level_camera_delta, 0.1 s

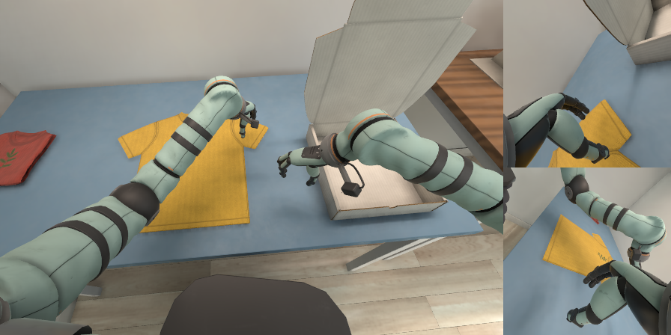R 103 449 269, 0 100 0, -90 0 44, 50, tips 13 9 105, 18 70 105, 4 73 105. L -18 495 479, 0 100 0, -37 0 -93, 59, tips 13 -4 105, 17 -78 106, 4 -75 105. Base. Head 5 50. Camera 571, -1 83 55, 100 1 0

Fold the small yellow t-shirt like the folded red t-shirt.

R458514496501492500496t500501500i500500500m500498500 L511508510500502499495t500499500i500504500m500502500 B500500500 E501500
